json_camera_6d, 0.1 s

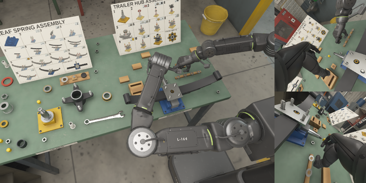R 244 -112 1119, -12 55 82, -99 -5 -11, 19, tips 13 17 90, 14 61 92, 5 36 62, -9 34 55, -18 33 49. L 106 -101 922, -3 49 87, -14 86 -48, 45, tips 13 0 104, 13 -79 106, 6 -37 62, -8 -34 55, -18 -33 50. Base. Camera 988, 3 -48 -88
{"right": {"position": [0.244, -0.112, 1.119], "rotation": [0.022, 0.831, -0.556, -0.993, -0.047, -0.111], "gripper": 0.019, "thumb": [0.013, 0.017, 0.090], "index": [0.014, 0.061, 0.092], "middle": [0.005, 0.036, 0.062], "ring": [-0.009, 0.034, 0.055], "little": [-0.018, 0.033, 0.049]}, "left": {"position": [0.106, -0.101, 0.922], "rotation": [0.990, 0.133, -0.044, -0.138, 0.864, -0.484], "gripper": 0.045, "thumb": [0.013, 0.000, 0.104], "index": [0.013, -0.079, 0.106], "middle": [0.006, -0.037, 0.062], "ring": [-0.008, -0.034, 0.055], "little": [-0.018, -0.033, 0.050]}, "base": [0.000, 0.000, 0.000]}

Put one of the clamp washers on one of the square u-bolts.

{"right": {"position": [0.243, -0.106, 1.139], "rotation": [0.206, 0.848, -0.489, -0.974, 0.131, -0.182], "gripper": 0.019, "thumb": [0.013, 0.017, 0.090], "index": [0.014, 0.061, 0.091], "middle": [0.005, 0.036, 0.063], "ring": [-0.009, 0.034, 0.055], "little": [-0.017, 0.033, 0.050]}, "left": {"position": [0.106, -0.101, 0.922], "rotation": [0.990, 0.133, -0.044, -0.137, 0.864, -0.484], "gripper": 0.045, "thumb": [0.013, 0.000, 0.104], "index": [0.013, -0.079, 0.106], "middle": [0.006, -0.036, 0.061], "ring": [-0.008, -0.034, 0.054], "little": [-0.018, -0.033, 0.050]}, "base": [0.000, 0.000, 0.000]}
